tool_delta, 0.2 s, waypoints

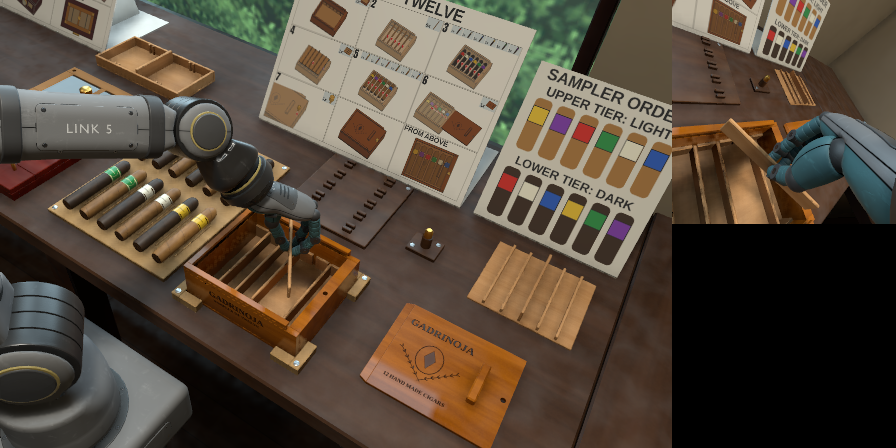R -13 563 521, 0 100 1, 100 0 2, 0, tips 13 33 104, 20 45 106, 5 45 105. Base. Camera 656, 6 71 71, 100 -8 0

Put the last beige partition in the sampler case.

R490497521500500519500t501509497i498495498m500495498
